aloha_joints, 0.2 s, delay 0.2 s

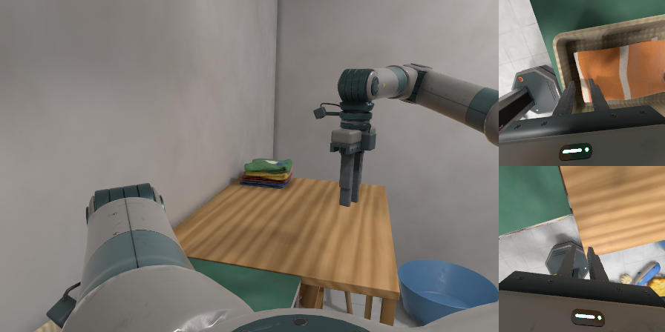R joints 114 62 -103 133 -76 89 -86, 434 -301 972, 0 0 -100, -41 -91 0, 28. L joints 88 39 -93 92 -88 88 -42, 633 238 841, -9 1 -100, 99 -9 -9, 34. Torso joints 631. Base. Camera 423 562 1254, 27 -93 -24, -96 -29 1
[1.529, 0.683, -1.627, 1.604, -1.543, 1.543, -0.741, 0.26, 1.990, 1.088, -1.799, 2.320, -1.333, 1.549, -1.507, 0.22, 0.631, 0.000, 0.000, 0.000]

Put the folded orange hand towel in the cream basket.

[1.603, 0.684, -1.591, 1.612, -1.515, 1.597, -0.733, 0.26, 1.990, 1.088, -1.799, 2.321, -1.333, 1.549, -1.507, 0.22, 0.632, 0.000, 0.000, 0.000]
